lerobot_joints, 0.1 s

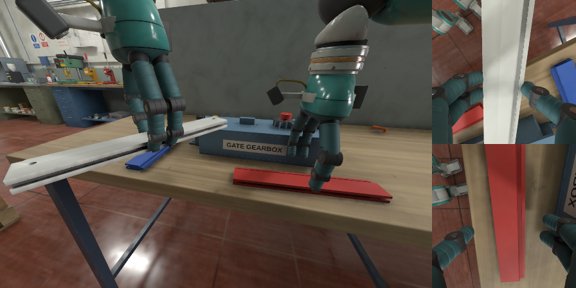R joints 78 57 -62 111 -97 92 -99, 435 -161 910, 1 0 -100, 98 -21 1, 83, tips 0 -46 146, 12 55 146, -12 53 146. L joints 89 49 -61 112 -88 98 125, 407 90 982, -1 0 -100, 72 69 -1, 42, tips 0 29 145, 12 -30 146, -12 -31 146. Torso joints 470. Base. Head 0 24. Camera 200 0 1054, 91 0 -41, 0 -100 0
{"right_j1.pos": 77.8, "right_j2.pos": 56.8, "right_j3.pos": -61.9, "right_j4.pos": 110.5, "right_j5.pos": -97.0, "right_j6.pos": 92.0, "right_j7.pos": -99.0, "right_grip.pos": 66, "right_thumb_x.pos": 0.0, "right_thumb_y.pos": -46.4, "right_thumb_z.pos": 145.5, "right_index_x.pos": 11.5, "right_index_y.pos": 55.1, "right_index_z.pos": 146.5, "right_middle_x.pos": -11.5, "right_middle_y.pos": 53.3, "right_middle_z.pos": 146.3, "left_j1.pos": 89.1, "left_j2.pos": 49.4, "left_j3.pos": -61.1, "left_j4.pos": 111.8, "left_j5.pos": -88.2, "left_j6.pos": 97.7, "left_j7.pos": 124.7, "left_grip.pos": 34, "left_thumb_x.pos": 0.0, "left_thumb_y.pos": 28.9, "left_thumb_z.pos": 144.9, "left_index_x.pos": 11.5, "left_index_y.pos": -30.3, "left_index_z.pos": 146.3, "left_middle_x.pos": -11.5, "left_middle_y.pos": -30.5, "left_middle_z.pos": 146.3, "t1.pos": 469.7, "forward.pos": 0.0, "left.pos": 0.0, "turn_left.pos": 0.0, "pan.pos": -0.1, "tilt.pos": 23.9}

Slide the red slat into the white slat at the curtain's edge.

{"right_j1.pos": 78.0, "right_j2.pos": 56.6, "right_j3.pos": -61.9, "right_j4.pos": 109.6, "right_j5.pos": -97.0, "right_j6.pos": 92.0, "right_j7.pos": -99.7, "right_grip.pos": 62, "right_thumb_x.pos": 0.0, "right_thumb_y.pos": -44.7, "right_thumb_z.pos": 145.5, "right_index_x.pos": 11.5, "right_index_y.pos": 47.2, "right_index_z.pos": 146.5, "right_middle_x.pos": -11.5, "right_middle_y.pos": 46.0, "right_middle_z.pos": 146.4, "left_j1.pos": 89.1, "left_j2.pos": 49.4, "left_j3.pos": -61.1, "left_j4.pos": 111.8, "left_j5.pos": -88.2, "left_j6.pos": 97.7, "left_j7.pos": 124.7, "left_grip.pos": 22, "left_thumb_x.pos": 0.0, "left_thumb_y.pos": 2.3, "left_thumb_z.pos": 135.1, "left_index_x.pos": 11.5, "left_index_y.pos": -7.5, "left_index_z.pos": 139.4, "left_middle_x.pos": -11.5, "left_middle_y.pos": -8.9, "left_middle_z.pos": 140.4, "t1.pos": 469.7, "forward.pos": 0.0, "left.pos": -0.1, "turn_left.pos": 0.0, "pan.pos": -0.3, "tilt.pos": 23.9}
